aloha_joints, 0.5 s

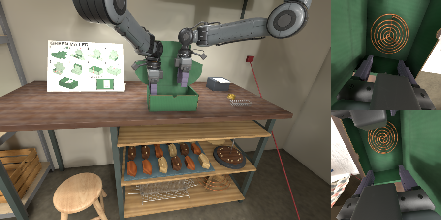R joints -2 5 -39 90 -28 -84 -24, 302 -10 123, 0 1 -100, 100 0 0, 70. L joints -12 9 -24 89 -10 -74 -54, 304 134 66, 1 0 -100, -100 -1 -1, 70. Torso joints 712. Base. Camera -452 206 336, 89 -17 -43, -16 -99 6
[-0.207, 0.150, -0.417, 1.557, -0.180, -1.295, -0.948, 0.74, -0.039, 0.093, -0.679, 1.572, -0.481, -1.465, -0.411, 0.74, 0.712, 0.000, 0.000, 0.000]

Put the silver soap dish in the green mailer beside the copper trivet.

[-0.236, 0.200, -0.462, 1.740, -0.151, -1.459, -0.898, 0.38, -0.268, 0.149, -0.299, 1.796, -0.647, -1.472, -0.583, 0.81, 0.712, 0.000, 0.000, 0.000]
